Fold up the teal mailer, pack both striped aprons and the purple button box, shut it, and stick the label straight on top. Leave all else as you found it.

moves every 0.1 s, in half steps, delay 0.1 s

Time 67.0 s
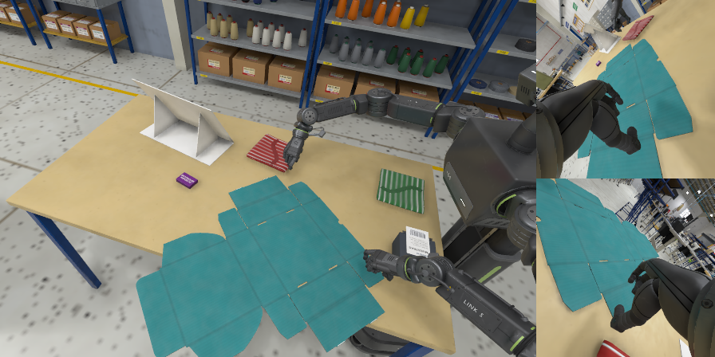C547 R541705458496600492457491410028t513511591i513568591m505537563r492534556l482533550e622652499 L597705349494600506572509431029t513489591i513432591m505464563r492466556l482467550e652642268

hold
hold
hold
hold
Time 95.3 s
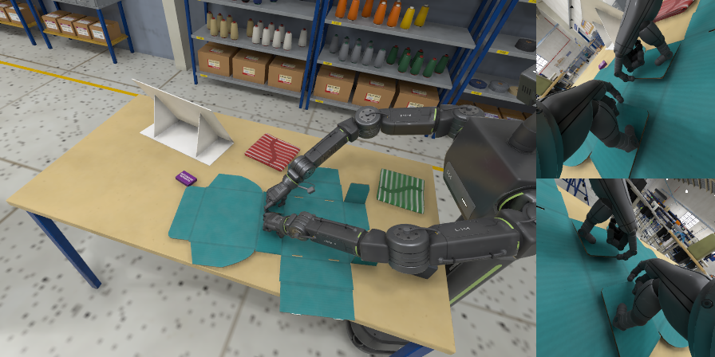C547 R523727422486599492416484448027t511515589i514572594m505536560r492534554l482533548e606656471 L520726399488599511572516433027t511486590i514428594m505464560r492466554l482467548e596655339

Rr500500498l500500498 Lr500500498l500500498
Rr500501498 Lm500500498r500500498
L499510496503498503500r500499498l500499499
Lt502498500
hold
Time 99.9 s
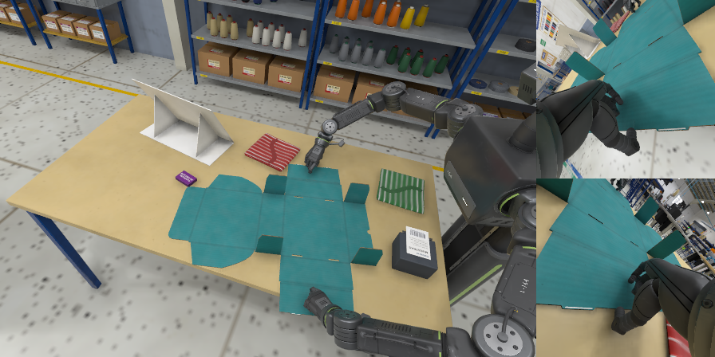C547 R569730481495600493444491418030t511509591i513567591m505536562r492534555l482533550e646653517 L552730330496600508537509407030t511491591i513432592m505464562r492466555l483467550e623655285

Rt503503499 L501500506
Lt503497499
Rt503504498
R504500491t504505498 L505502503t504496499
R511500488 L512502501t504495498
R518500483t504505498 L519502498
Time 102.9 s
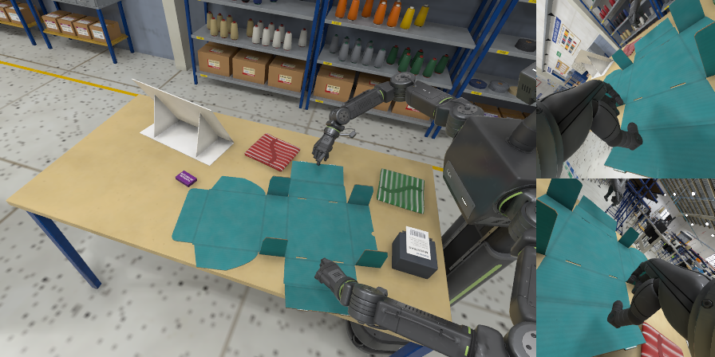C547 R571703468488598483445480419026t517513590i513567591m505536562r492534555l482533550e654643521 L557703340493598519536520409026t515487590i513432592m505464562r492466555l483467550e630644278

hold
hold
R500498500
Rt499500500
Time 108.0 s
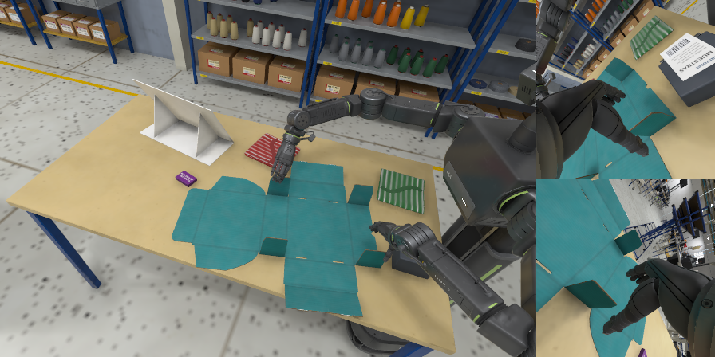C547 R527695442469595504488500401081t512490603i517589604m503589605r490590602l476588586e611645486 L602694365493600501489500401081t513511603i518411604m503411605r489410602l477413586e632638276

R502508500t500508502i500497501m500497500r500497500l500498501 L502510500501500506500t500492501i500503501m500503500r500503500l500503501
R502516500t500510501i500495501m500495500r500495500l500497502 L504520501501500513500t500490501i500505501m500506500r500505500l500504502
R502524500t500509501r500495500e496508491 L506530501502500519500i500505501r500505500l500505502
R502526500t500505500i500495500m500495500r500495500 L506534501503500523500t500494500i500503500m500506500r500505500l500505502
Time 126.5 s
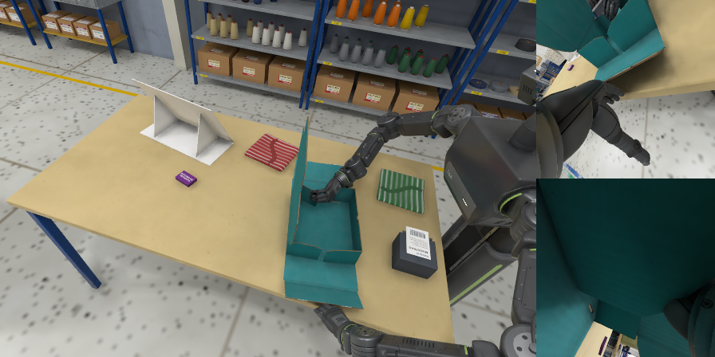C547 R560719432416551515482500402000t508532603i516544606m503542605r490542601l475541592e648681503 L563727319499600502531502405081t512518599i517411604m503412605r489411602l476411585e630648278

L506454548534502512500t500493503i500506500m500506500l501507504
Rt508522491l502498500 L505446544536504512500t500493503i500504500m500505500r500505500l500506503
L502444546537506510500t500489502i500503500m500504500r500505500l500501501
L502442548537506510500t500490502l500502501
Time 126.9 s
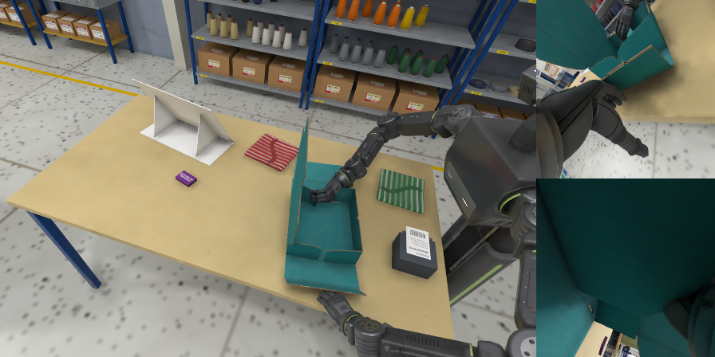C547 R561719432416551515482500402000t508532603i516544606m503542605r490542601l476540592e648681503 L563719328493597521529523407073t512508604i517422605m503422605r489421602l476420590e634649277

L502442554535508510500t500492501
Rl499499499 L503446560535510510500t500498500e503522503
L501448568533514507500t500494501i500504500m500501500e498532510
L502456576533516507500t501487501i500507501m500503500e492546517
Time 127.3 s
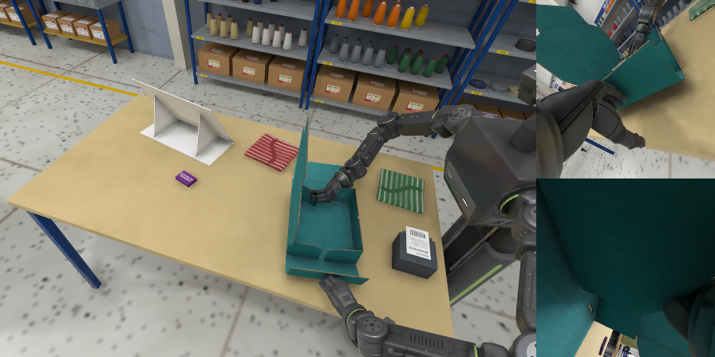C547 R561719432416552515482500402000t508532603i516544606m503542605r490542601l476540592e647680504 L563712336490592537524538411064t512501605i517424605m503424605r489423602l477421590e635652277

Rl498500500 L502462582533518507500t501483500i500507500m500503499e489554524
L503472587534520505500t500502499i501495500m500497500e485562531
L505480589532520505500i501490499m501494500e481570539
Rl502498499 L504490591530520503500i501488499m500496500e477578548
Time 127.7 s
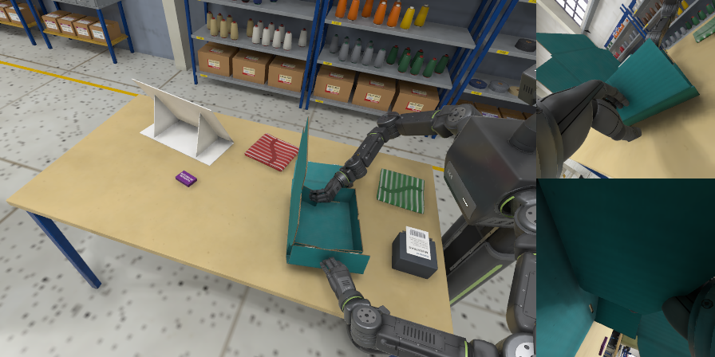C547 R561719432416552515483500402000t508532603i516544606m503542605r490542601l475541592e648680503 L563705348491584554514554417051t513491605i517430606m503426605r489423602l477421590e632660281

L504498591530520503500i501491499m500499500e477582556
L503506587528520502500i500494499e477584565
L504512583524518501500e481580569
Rl500499500 L505516569514516501500e484566562
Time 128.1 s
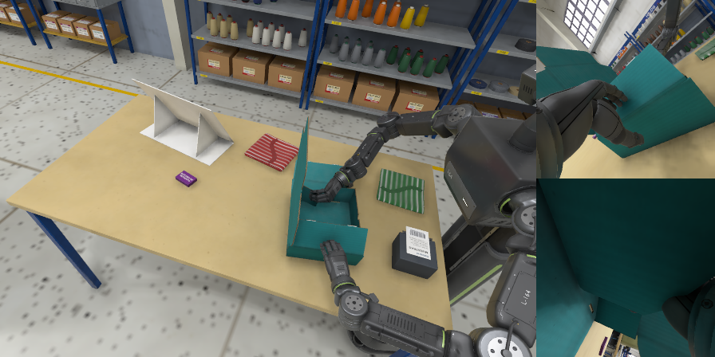C547 R561719432416552515483500402000t508532603i516544606m503542605r490542601l476540592e648680503 L564704363497574567504567426063t513498604i518420605m503423605r489423602l477421590e629673290

L504520556504512501500i500499500
L504522546496510501500i500503501
Rl499499500 L502522537490508500500i500504501
L503516525
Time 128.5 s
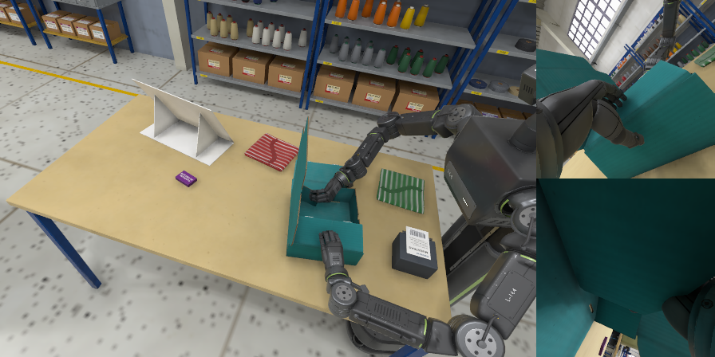C547 R561719432416552515483500402000t508532603i516544606m503542605r490542601l475541592e648680503 L564707371501572570499570428063t513498604i518421605m503423605r489423602l477421590e627678296

Li500502500
Lm501501501
Rt507522491l498499500 L501504504i500501500
hold
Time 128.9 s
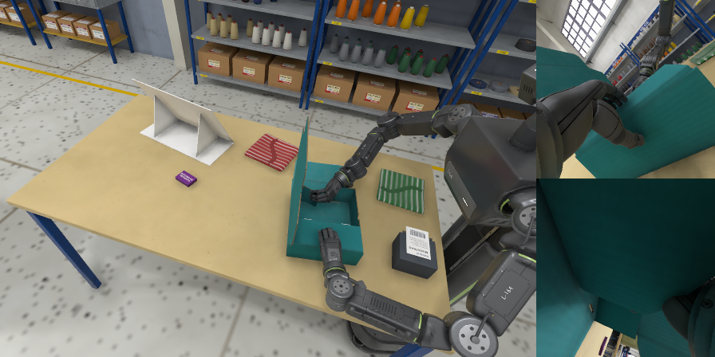C547 R561719432416552515483500402000t508532603i516544606m503542605r490542601l475541592e648680503 L565708373502574568498568426064t513499604i518423605m503422605r489423602l477421590e626678297

Rl502498499 Li500501500
hold
L499506504489502502500t500490501i500505501m500502500r500506500l500505501
L494512509475504503500
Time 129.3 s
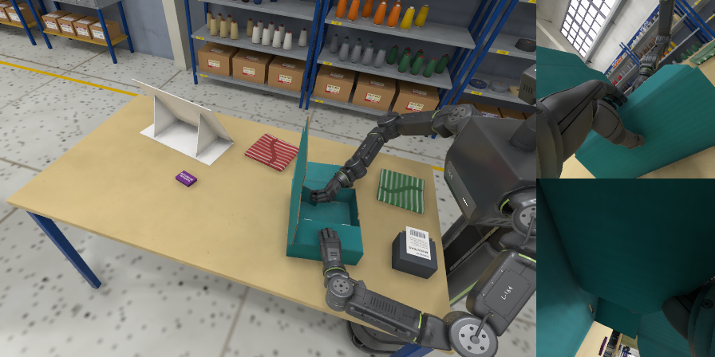C547 R561719432416552515483500402000t508532603i516544606m503542605r490542601l476540592e648680503 L564708373502574567498567426063t513498604i518424605m504422605r489424602l477423591e626678297

Rm500497498l500499500 L489518514460506504500l500504501
L486520517452508504500i500504500m500502500
L484522517450506503500m500501500
Rm500498499l499499500 L486522515450506503500t498494500r500501500
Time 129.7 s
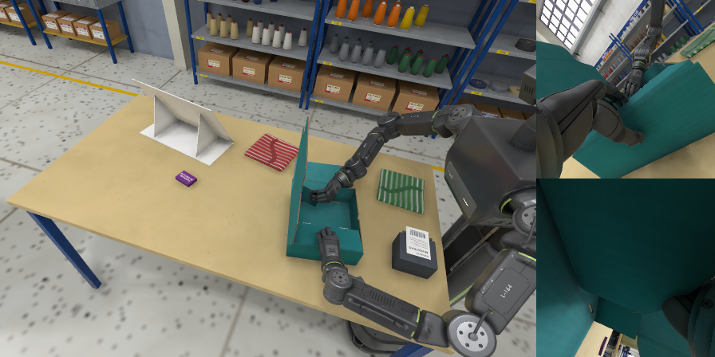C547 R561719432416552515483500402000t508532603i516544606m503542605r490542601l475540592e648680503 L563711374503587549494549413057t514495605i518427606m504425605r489429602l477427592e621673298

L489522512452504504500e462460512
L492520507454502504500
Rl498499499 L495520503458500505500t497494500r500501500
L498520502462500504500t498493500i499503500m500502500r500502500l500502500
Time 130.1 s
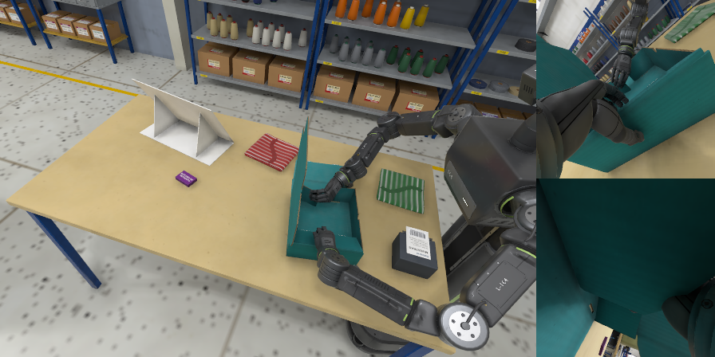C547 R561719432416552515483500402000t508532603i516544606m503542605r490542601l475541592e648680503 L562714375503595530492530405055t513494605i518427605m504425605r489429602l477427592e615668300

L498518500468500505500i500504500
Rm501498499l502498499 L498518498472500504500i500504500m500502500r500502500l500502500
L499518496477500503500t500496499i500505500m500502500r500502500l500502500
L501518494481500502500t500496499i500505500m500503500r500502500l500503500
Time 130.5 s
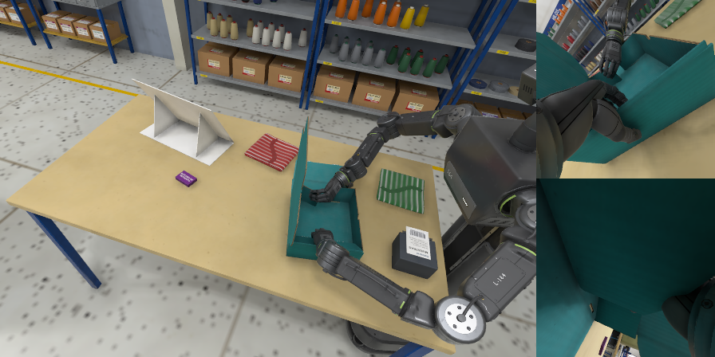C547 R561719432416551515483500402000t508532603i516544606m503543605r490542601l476541592e648681503 L561717374501599512491512401047t512488605i518430605m504427605r490431602l477430592e613665301

Rm500497498l500499500 L501516494484500500500t501494499i500505500m500504500r500501500l500504500
L501514494487500501500t501494500i500505500m500504500r500501500l500504500
L499512494489500502500t501495500i500505500m500504500l500504500
L499510494491500502500t500496499i500506499m500504499l500504500
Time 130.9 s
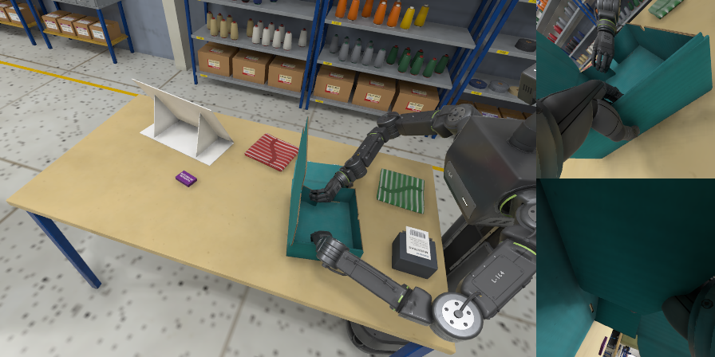C547 R561719432416551515483500402000t508532603i516544606m503542605r490542601l475541592e648681503 L561719373501600505491505401038t513483604i518434605m504431605r490432602l477434592e612664302

Rm501498499l499499500 L499508494t500495499i500506499m500504499r500501500l500503500
L500508492494500501500i500506499m500504499l500503500
L500506492t500496500
Rm500497499l498499500 L500504490t500495500i499507500r500501500
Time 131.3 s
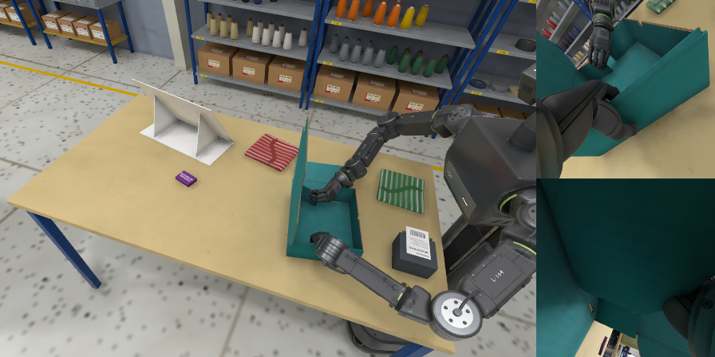C547 R561719432416551515483500402000t508532603i516544606m503543605r490542601l475541592e648681503 L561720373500600502491502400033t513480604i518435605m504434605r490433602l477438592e612664302

Lt500495499i499508500m500504500
L500502490498500500500t500494499i500509499r500501500
Rl503497499 L500502490t501494498r500502500
L500500492t501491498i500511498m500506499
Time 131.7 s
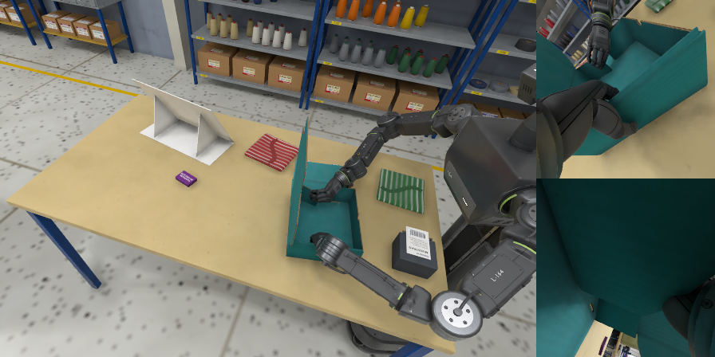C547 R561719432416551515483500401000t508533603i516544606m503543605r490542601l475542593e648681503 L561720372500600501491501400030t513478604i518437605m504435605r490434602l477439592e612664302

L500500492t501489497i499512498m500506499r500502500
Rl500499499 Lt501489497m500507499r500502500
Lt501488497i500513498r500502500
Lt501487496i500514497m500507498r500502500l500501500
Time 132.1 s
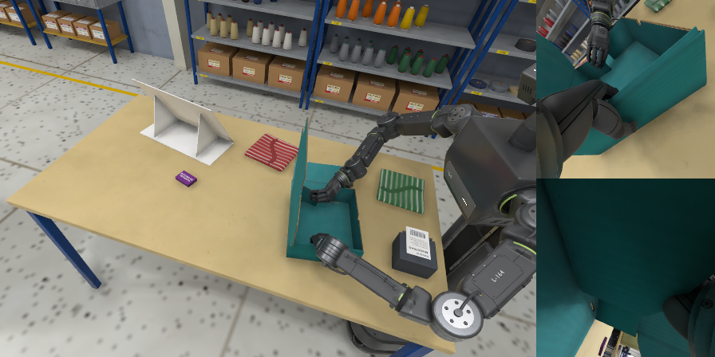C547 R561719432416551515483500401000t508533603i516544606m503543605r490542601l475541592e648681503 L561720371500600500491500400026t513476603i518438605m504436605r490436602l477439592e612664302

L501498496t501486496i500514497m500507498r500502500
Rl499499500 Lt501484495i499515496m500508498r500503500
Lt501483495i499516496m500508498l500501500
Lt501482494i499516496m500509498r500503499
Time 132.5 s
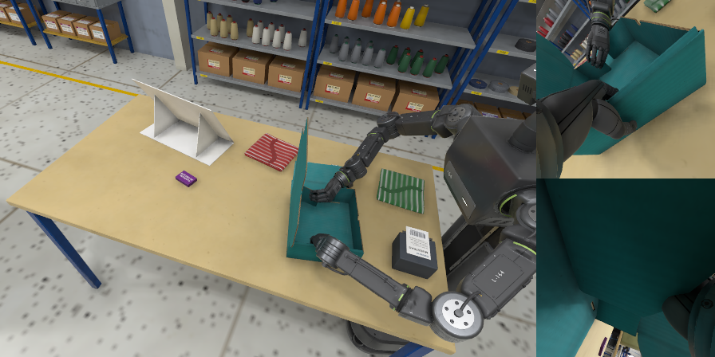C547 R561719432416551515483500401000t508533603i516544606m503543605r490542601l475542592e648681503 L561720371500600500491500400025t513475603i518439605m504437605r490437602l477440592e612664301

Lt501481493i500517496r500503499
Lt502480493i500517496m500509498l500502500
Ri500483493l498499500 Lt502478492i500518495m500509497r500503500
Lt502477491m500510497
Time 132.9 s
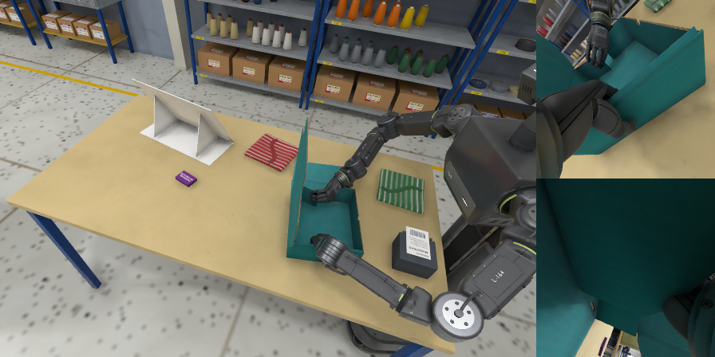C547 R561719431415551515483500401000t508533603i516544606m503543605r490543601l475542592e648681503 L561720371500600500491500400023t513475603i518440605m504438605r489438602l477441592e612664301

Ri500484493l497499500 L498500498496500501500t502481493i499516496m500509497l500502500
Ri498488495l503497499 L498502498494500501500t501484495i499513497m500507498
L500506500489502502500t500486496i499512498m500506499
Ri499485493 L500508498487502501500t500488496i500512497l500502500
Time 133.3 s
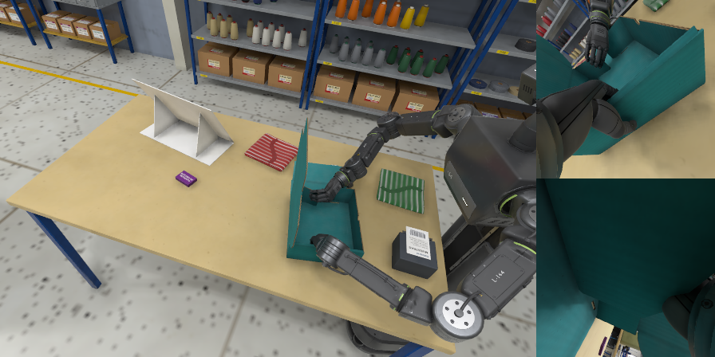C547 R561719432416551515483500401000t508532604i517544606m503543605r490542601l475541592e648681503 L561720371500600498491498400022t513475604i518440606m503439605r489439602l477442592e611663302

Ri499486494l501498499 L500510498487502501500t500489497i500511497m500505499r500501500
L499512496487502501500t500490497i500510497m500504499
Ri498487494l500499499 L499512496l500501500
Ri500484493 Lt499491497i499509498m500503499
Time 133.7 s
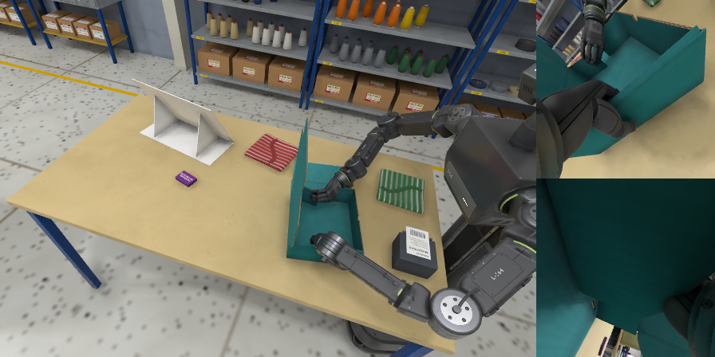C547 R561719432416552515483500401000t508533604i516544606m503543605r490542601l475541592e647680503 L561721371499600492490492401022t513475604i518441605m503440605r489440602l477444592e610662303

L501510496496500499500t499492498i499508498r500501500
Lm500502500
Rt508522491i499485494l499499500
Li500507499r500501500
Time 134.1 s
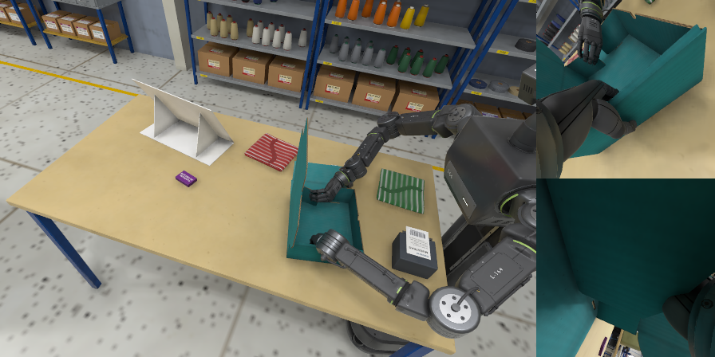C547 R561719432415551515483500401000t508532604i518544606m503543605r490543601l475541592e648680503 L561721371499599490490490401021t513475603i517442605m503441605r489441602l477444592e610662303

Ri498486494 Lt500489497i500509498
Ri497488495l502498499 L499508494500500500500t501479493i500514497m500505499r500503499l500501499
R498512500t508523490i497490496 L500508492502500500500t502474489i500517495m500507498r500504499
Ri498489495m500499499 L500506492504500499500i500517495
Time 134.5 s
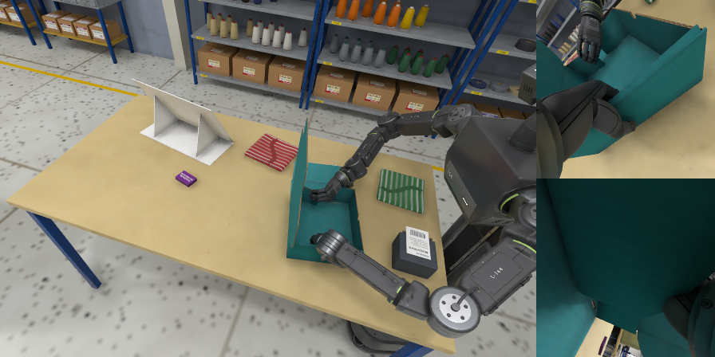C547 R561719432416551515483500402000t508531604i517543606m503542605r490542601l475541592e648681503 L561721370499599490490490401019t513473603i518443605m503442605r489442602l477445592e610662303

Ri499485494l501499500 L500504492506500499500t502475489i499518494m501508498l500501500
Ri499487494 L500502492511500498500t502477490i499519494r500503499
Ri498489496 L498502491513500499500m500508498
L498500489515500497500
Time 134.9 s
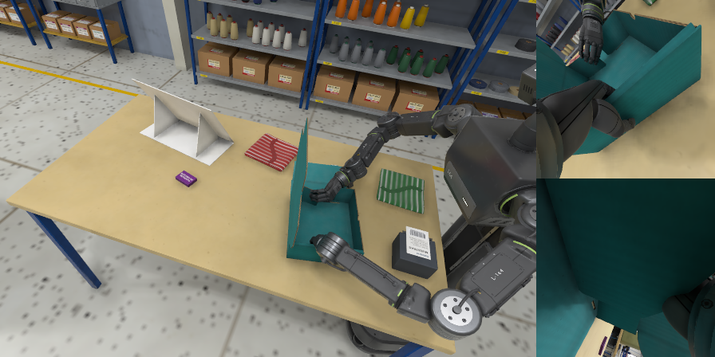C547 R561719432416551515483500402000t509531604i518543606m503542605r490542601l475541592e648681503 L561721370499600495489495401015t513470602i518443605m504442605r489442601l477445592e611663302

Ri498488495l500499500 L498500489517500498500l501503500
Ri497490496 L499498487517500498500
L498498489517500498500t501478490i499521492m501511496r501504499
Ri498486494 L500496492513498499500
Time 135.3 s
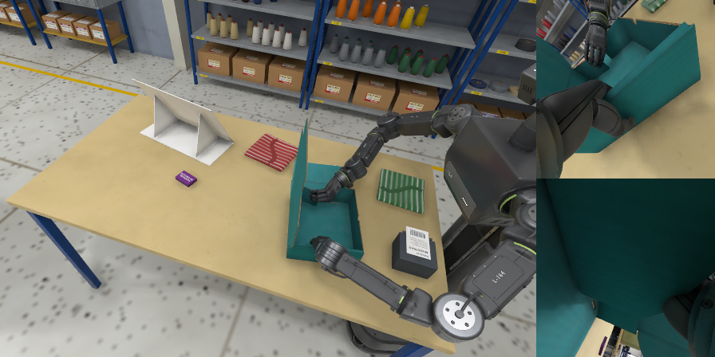C547 R561719432415551515483500401000t509533604i519544606m503543605r490543601l475541592e648681503 L561721369500600503489503401013t513469602i518444606m503443605r489443601l477445592e613665301

hold
Ri497489495
Ri496491496
L498498498502500500500t501479491m500509497l500504499
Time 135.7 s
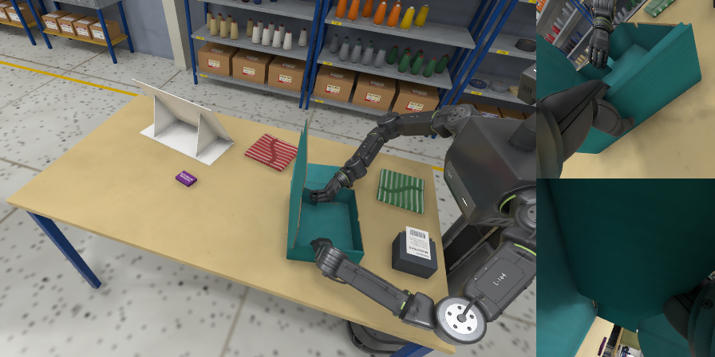C547 R560719431415551514483500401000t509533604i520544606m503543605r490543601l475541593e648681503 L561721368501600506490506401012t513469602i518445605m504444605r490443601l477445592e614665300

Ri497487495m501497499l500498499
Ri497486494
hold
Ri499484493m500496498
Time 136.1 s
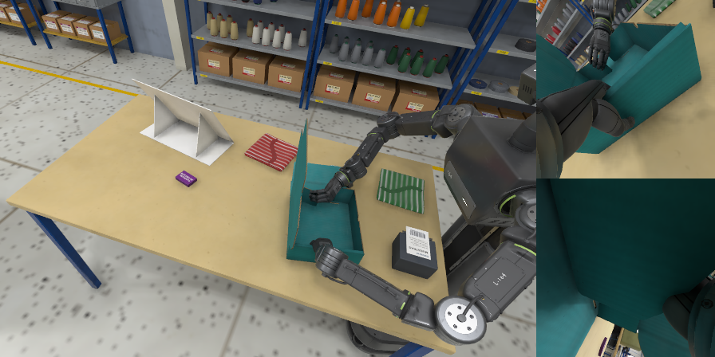C547 R561719431416552514483500401000t508533603i514544606m503544605r489543601l475542592e647680503 L561721368501600506489506401012t513469602i518445605m504444605r490443601l477445592e614666300

Ri502481492m500495498 L500500500504500501500
L502502502506500501500
Rt509521491i500484493m500497498l500498499 L501504504506498499500
Ri499487494m500498499l499498500 L501508506506498499500
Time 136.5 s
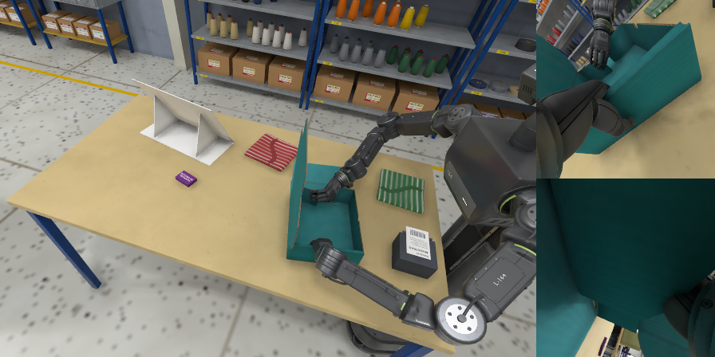C547 R561719431415551515483500401000t509532604i517543606m503542605r490543601l475541592e648681503 L561721368501600508489508401012t513469602i518445605m504444605r490444601l476445592e614666300

L503514507e499504504
Ri500484493 L503520507500500500500
Ri501483492l499498499 L503526507494500501500
L503530507492500500500
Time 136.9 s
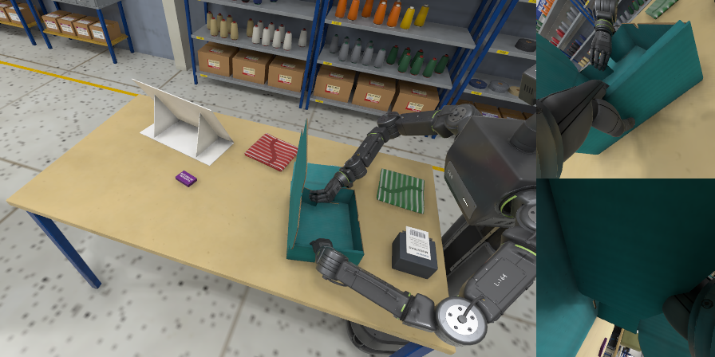C547 R560719431415551515483500401000t509533604i518544606m503543605r490543601l475542593e647680503 L561722369500600508490508401011t512470603i518447605m504446605r490445601l477446591e614666300

Rt508521491i499486494l498498499 L503534507490500500500t504475488i499515494r500501500l500502500
L503536507488500499500
hold
Ri501483492
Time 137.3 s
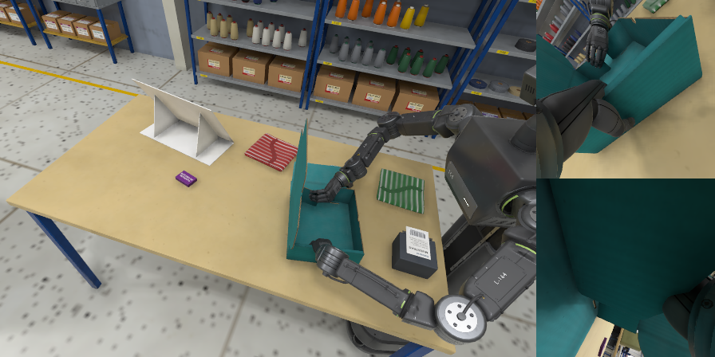C547 R561719431416552514483500401000t509533604i514544606m503543605r489543601l474542592e647680503 L561723368498600503490503401006t513469602i518451603m504450603r490446601l476448591e613665301

L502532509
Li499510496m500502499r500501500l501501500
Rt507521490i500485493
hold
Lt502482492i500507498m500501500
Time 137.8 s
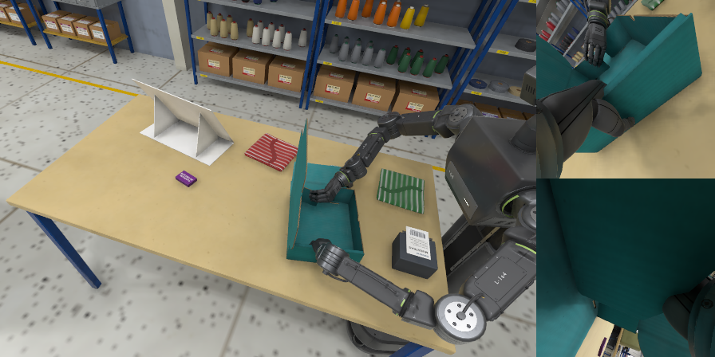C547 R561719431415551514483500401000t509533603i516544606m503543605r489543601l474542592e647680503 L561723369498600502490502401005t513469602i517452603m504451603r490447601l476450591e613665301

L503532507t501493498i500502499
L503534507497500495500t500501500i500499500m500499500r500499500l500499500
Lt500499500r500501500
Rt507520491i500484493m501497498l497498499 L503534503495500495500
hold
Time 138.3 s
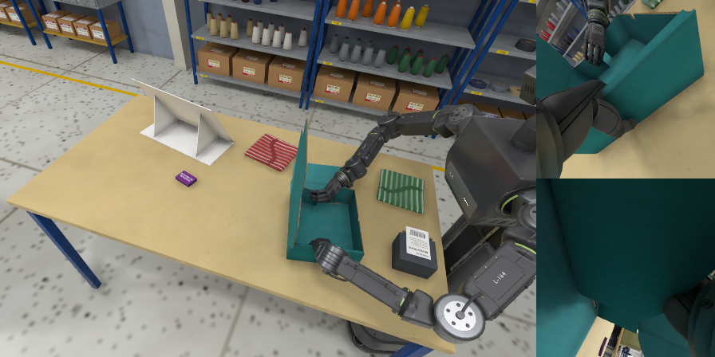C547 R561719432416552514483500401000t509533603i516544606m503543605r489543601l474542592e647680503 L560724369497600502490502400010t513473603i517451603m504450603r490447601l476449591e613665301

Li500501500r500501500
Ri498487494m500496498l498498500 Lt500500501i501495502m499496502r499501502l501498500
Rt506521491i498488495l503498499 Lt500495499i500497501m499497502r499502502l501499500
Ri498487494l503497499 Lt501491498i500500501m500499501
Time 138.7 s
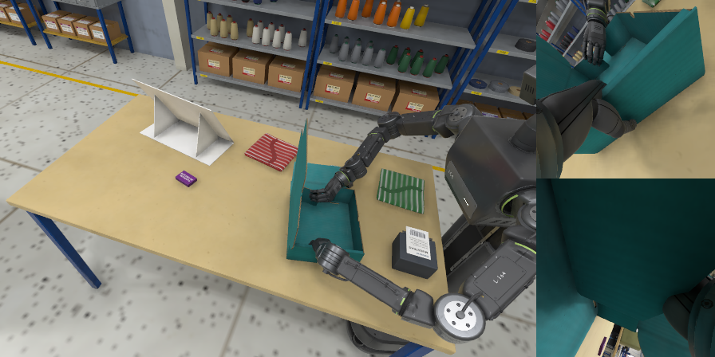C547 R561719432415551514483500401000t509533603i518544606m503543605r489543601l474542592e647680503 L560724369497600502491501400014t513474604i518447604m503447604r489448602l476448591e613665301

Lt501492498r500502499
Ri499485493m501497498l501499500 Lt500494499i500501500m500501500r501503499l501501500
Ri501482492 L504530501t501487496i500504498m500502499
L504526501t502477491i500509497m500505499r501503499
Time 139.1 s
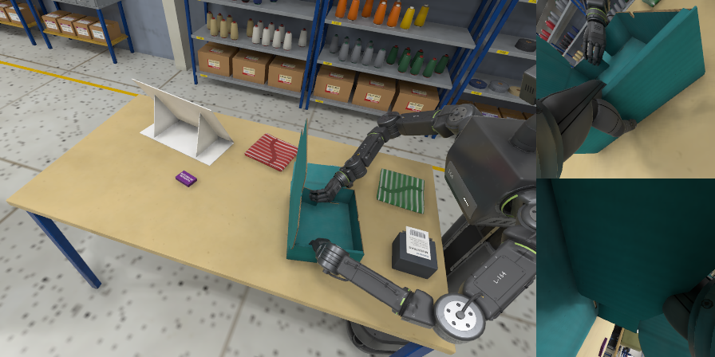C547 R561719432416552514483500401000t508533603i515544606m503543605r489543601l474542592e647680503 L560724369497600502490501400012t513473604i517449604m504448604r489450602l476448591e613665301

Ri500485493m500496498l500498500 L504524501t504471486i500512495m500506498r500504498
Ri498487495l499499500 L504522501
L504520501t504471486i499509497m500504499l501502500
Ri500484493m501497499l500498499 L504516501
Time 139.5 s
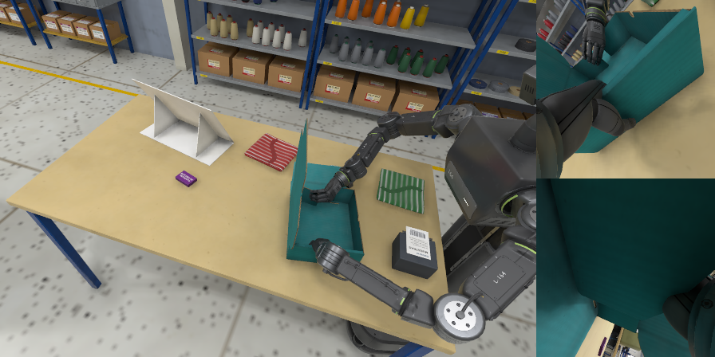C547 R561719431416552514483500401000t509533603i515544606m503543605r490543601l474542593e647680503 L560724369497600500490500400005t513471603i518454603m503453603r490453601l476449591e613665301

Ri501483492 L504514501i499509496
L503512503
Ri498488495m500496498l498499500 L503510503
hold
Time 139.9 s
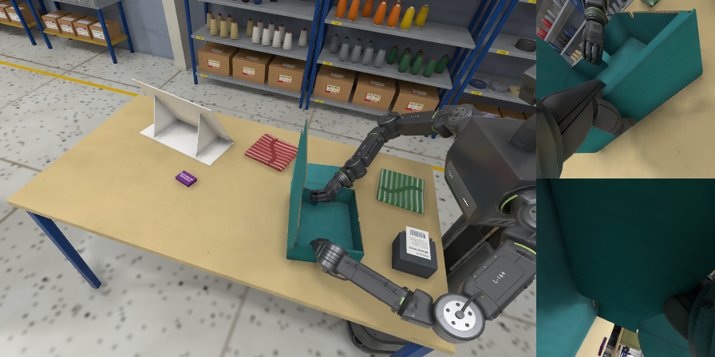C547 R561719432415551514483500401000t509532604i519543606m503543605r490543601l475542592e648681503 L560723369498600500490500401004t513470604i517454603m503453603r489452601l477451591e613665301

L503512503
Ri500483492m500497498 L503516503
L503522503
L503528503
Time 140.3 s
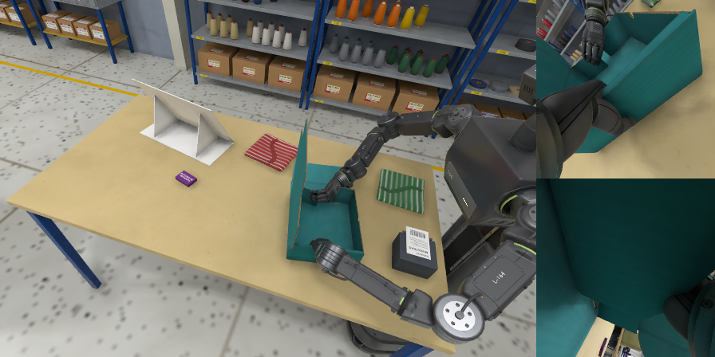C547 R561719431416552514483500401000t509533603i517544606m502543605r490543601l474542593e647680503 L560723369498600500490500401004t513470604i517454603m503453603r489452601l477451591e613665301

Ri498487495m501498499l503497499 L503530503
Ri497489495
hold
Ri499486494m500496499l501498499
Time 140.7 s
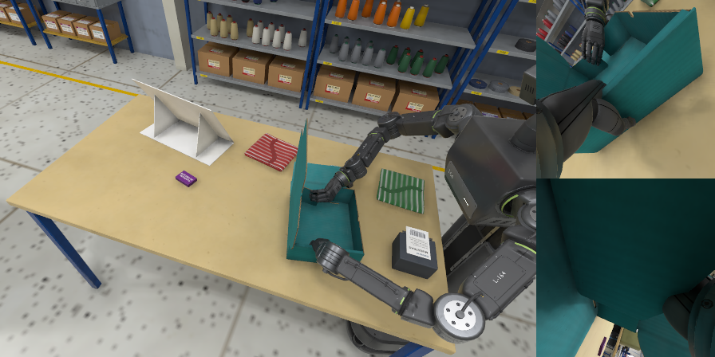C547 R561719431415551514483500401000t509533603i516544606m503544605r489543601l475542592e647680503 L560724369497600500490500400004t513470604i517454603m503453603r489452601l477451591e613665301

Ri500483493m500496498
hold
hold
Ri499486494m501498499l501499500 Lt503474488i500508497r500501500
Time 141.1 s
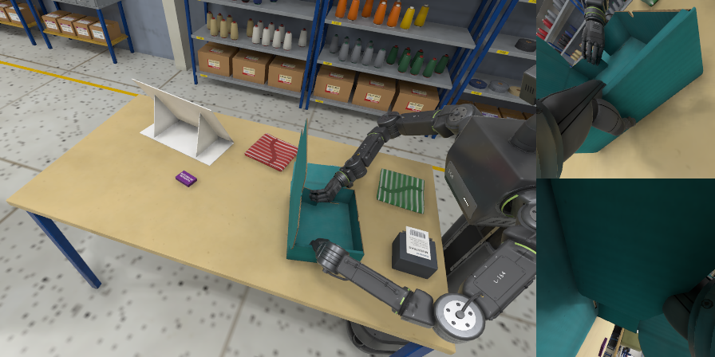C547 R561719432416551515483500401000t509532604i517543606m503543605r490543601l475541592e647680503 L560724369497600500490500400004t513470604i517454603m503453603r489452601l477451591e613665301

Lt503478490i500506498m500501499
Ri498489495l500499500 L503530503t502481493i501504499
Ri496491497m500497499l499499500 Lt502484494i501503499m500499500
Lt502485494i500502499r501500500
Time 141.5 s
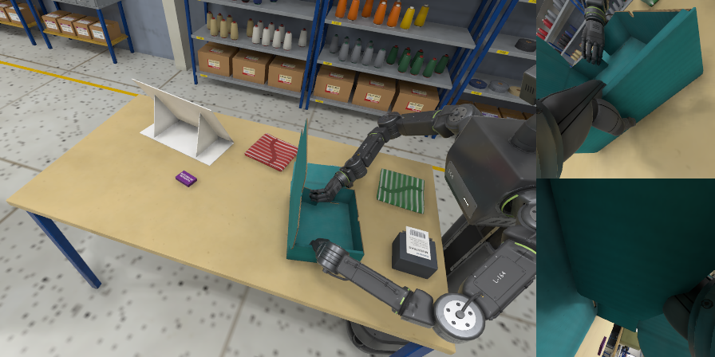C547 R561719432415551514483500401000t510532604i519544606m503543605r490543601l475542593e647681503 L560724369497600500490500400005t513471604i518454604m503452603r489452601l477451591e613665301

Rt505521491i498488495 Lt502486495i500501499
Ri498485493l500498499 Lt501487496
L504530501t501488496i500501500m500499501r500499500
Ri496490496l499498499
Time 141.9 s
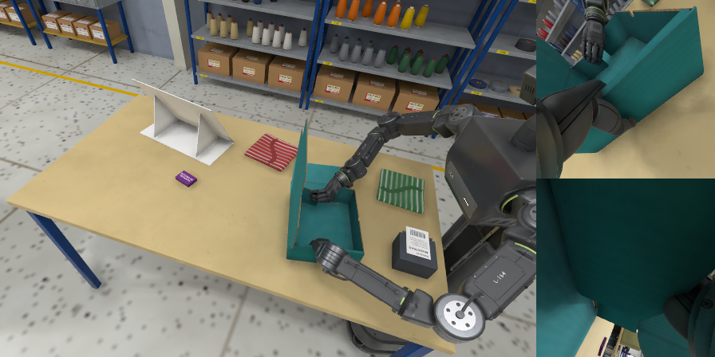C547 R561719432415551514483500401000t510532604i522543606m503543605r490543601l475541592e648681503 L560724369497600501490500400006t513472604i518453603m503452603r490452601l477451591e613665301

Ri495494498m500498499l498499500 Lt501488496
Rt505522490i495492497 L504528501t501485495i500502499m500501500
Ri497487494 L504520501504502493500t503476489i500507497m500503498r500501500
Rt506520491i498485494m501497498l500498499 L504508499510502492500t504471486i499510496m500505498r500502500
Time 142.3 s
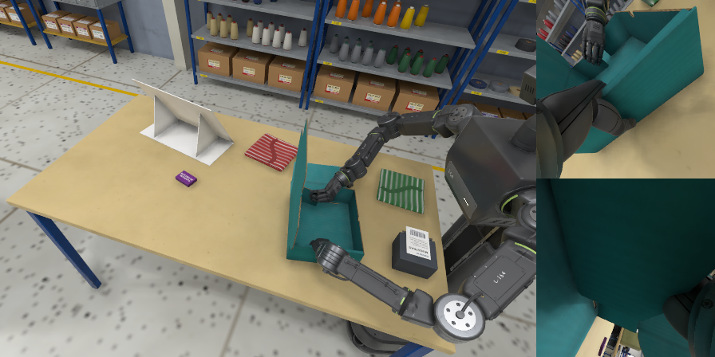C547 R561719432416552514483500401000t509533604i518545606m503543606r489543601l474542593e647680503 L560724369497600501490500400006t513471604i518454603m503452604r490451601l477451591e613665301

L504498499516502491500t504471485
Ri497488495l499498499 L503492497518502492500t504470485i499510496m500505499r500502499l500502500
Rt505522490i495493497l498499500 L502496498514500493500r500502499
Ri495492497l503498499 L502504500507500495500t505469484m501503498
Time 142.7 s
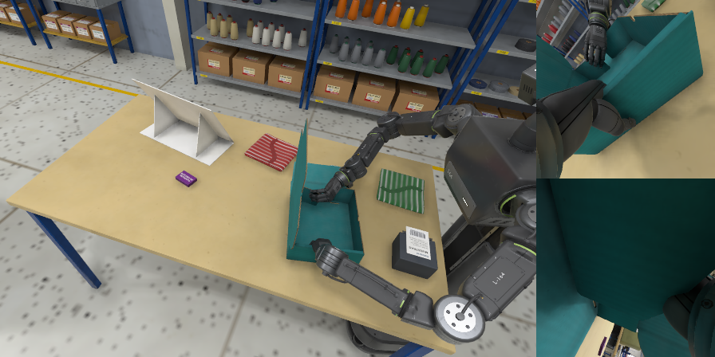C547 R561719432415551514483499401000t510532604i521543606m503543605r490542601l475542592e648681504 L561723369499600506489506401005t512472604i516455603m503454604r490453601l476452591e614666301

Rt506521491i496488495 L504512501501498496500r500501500
Rt506520492i497486494m500496498 L503518503497498497500
Ri498485493 L503524503495498497500
L503526503493498496500
